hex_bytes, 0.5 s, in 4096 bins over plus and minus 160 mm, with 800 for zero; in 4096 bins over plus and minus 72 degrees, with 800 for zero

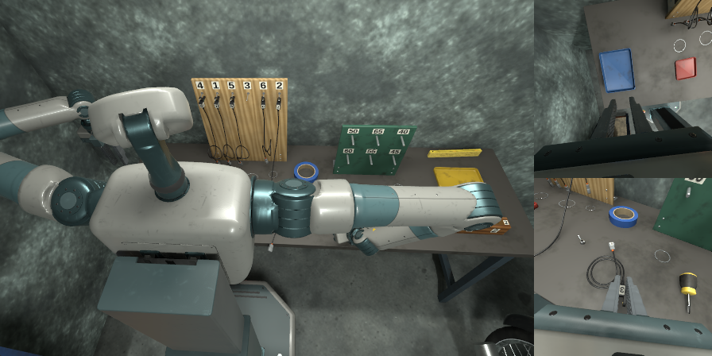R 232 1108 607, -19 71 68, 96 0 27, 14. L -575 823 720, 0 100 0, 100 0 -6, 30. Base. Camera 1131, -4 80 60, 100 5 0

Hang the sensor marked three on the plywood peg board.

9958407137EA7AC835FF7800800800800800800C3C800800800
